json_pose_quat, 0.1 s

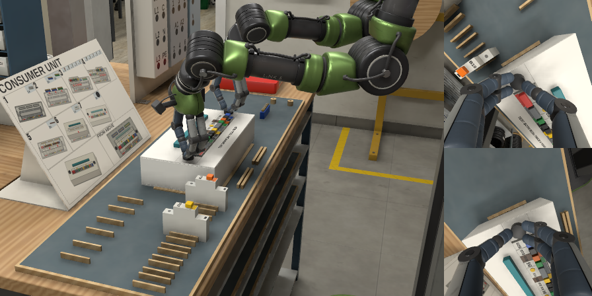R 503 1 991, -1 0 -100, -91 41 1, 13, tips 0 -17 146, 12 14 147, -12 13 146. L 530 296 992, -1 0 -100, 74 -67 -1, 12, tips 0 14 145, 12 -15 147, -12 -15 147. Base. Camera 213 1383 1509, 20 -89 -41, -97 -22 1
{"right": {"position": [0.503, 0.001, 0.991], "rotation": [0.006, 0.544, -0.839, -0.004], "gripper": 0.013, "thumb": [0.000, -0.017, 0.146], "index": [0.012, 0.014, 0.147], "middle": [-0.012, 0.013, 0.146]}, "left": {"position": [0.530, 0.296, 0.992], "rotation": [0.003, -0.914, -0.405, 0.006], "gripper": 0.012, "thumb": [0.000, 0.014, 0.145], "index": [0.012, -0.015, 0.147], "middle": [-0.012, -0.015, 0.147]}, "base": [0.000, 0.000, 0.000]}

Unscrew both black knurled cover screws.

{"right": {"position": [0.503, 0.000, 0.988], "rotation": [0.001, 0.774, -0.633, -0.003], "gripper": 0.012, "thumb": [0.000, -0.014, 0.146], "middle": [-0.012, 0.014, 0.147]}, "left": {"position": [0.531, 0.297, 0.989], "rotation": [0.003, -0.745, -0.668, 0.001], "gripper": 0.013, "thumb": [0.000, 0.015, 0.146], "index": [0.012, -0.014, 0.147], "middle": [-0.012, -0.014, 0.147]}}
